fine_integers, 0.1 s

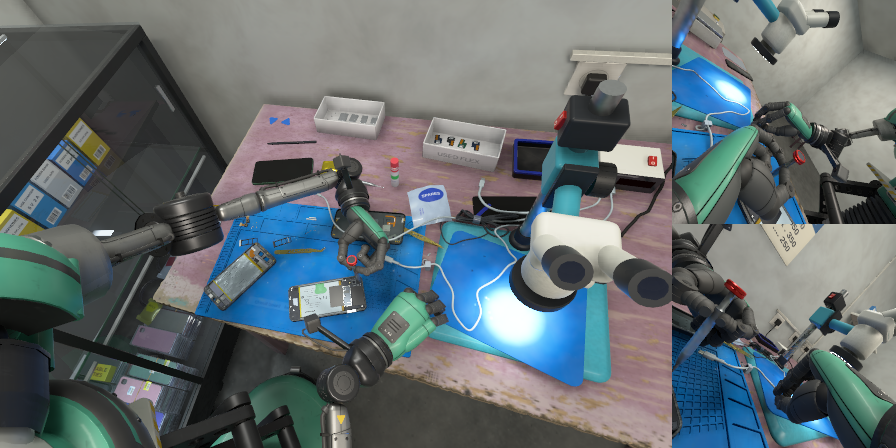R 514 85 48, 61 10 -79, 76 24 61, 0, tips 14 39 124, 21 49 125, 4 50 125, -12 51 122, -28 53 109. L 429 188 84, -81 -57 -14, -58 81 3, 0, tips 18 -37 105, 19 -54 107, 6 -46 62, -10 -43 56, -22 -42 51. Camera 362 -77 694, 13 52 -84, 88 -45 -15
51418,8506,4844,15745,20835,6475,0,1374,3929,12364,2132,4867,12506,429,4976,12466,-1225,5100,12180,-2781,5284,10918,42899,18828,8377,5470,-16427,4386,0,1775,-3713,10543,1927,-5356,10741,637,-4557,6232,-1044,-4293,5594,-2197,-4165,5087

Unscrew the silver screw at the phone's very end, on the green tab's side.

51412,8512,4842,15745,20835,6476,20,1475,4214,12265,2176,4956,12494,431,4964,12460,-1226,5094,12181,-2774,5339,10916,42900,18612,8023,5493,-16506,4379,58,1954,-5280,9654,2229,-3874,9727,636,-4516,6280,-1064,-4314,5567,-2156,-4164,5084
